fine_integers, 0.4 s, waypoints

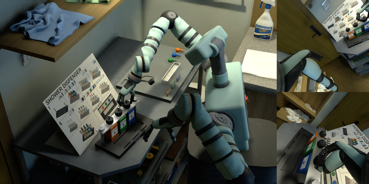R 498 -19 130, -1 -1 -100, 75 66 -1, 26, tips 14 21 104, 20 59 105, 5 61 105. L 301 383 315, 0 0 -100, -100 0 0, 81, tips 13 10 103, 18 -89 104, 3 -90 105. Base. Camera 203 1410 1329, 13 -78 -61, -99 -15 -2
49798,-1888,13026,-12985,-28571,185,2607,1379,2124,10401,1972,5930,10544,508,6051,10468,30102,38280,31536,22215,-22193,-20,8060,1268,1032,10331,1784,-8904,10426,341,-8953,10525,0,0,0

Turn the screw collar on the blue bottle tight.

49871,-1812,13112,-22970,-21495,93,1143,1298,2784,10219,1982,5586,10426,502,5659,10375,30120,38387,31483,22217,-22197,-13,8060,1267,1031,10331,1784,-8904,10426,341,-8953,10525,0,-18,3
